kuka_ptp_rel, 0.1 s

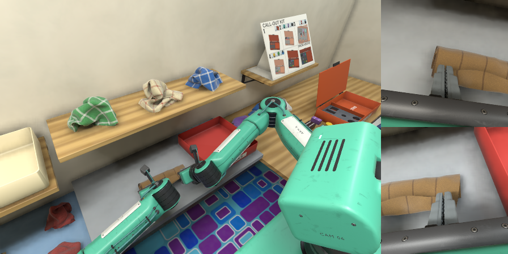R joints 95 24 -105 123 -141 88 -73, 568 -41 907, 75 -2 -66, -2 -100 0, 2. L joints 64 38 -72 127 26 -94 75, 580 117 905, 74 -2 -67, -3 -100 0, 2. Torso joints 545. Base. Camera 65 281 1605, 64 -46 -61, -59 -81 -1

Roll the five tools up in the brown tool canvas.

R: PTP_REL {A1 -0.54, A2 -0.06, A3 -0.22, A4 -0.47, A5 0.10, A6 -0.53, A7 -0.08}
R: GRIP(0.0)
L: PTP_REL {A1 -0.42, A2 0.08, A3 -0.24, A4 -0.47, A5 0.24, A6 0.66, A7 0.07}
L: GRIP(0.0)
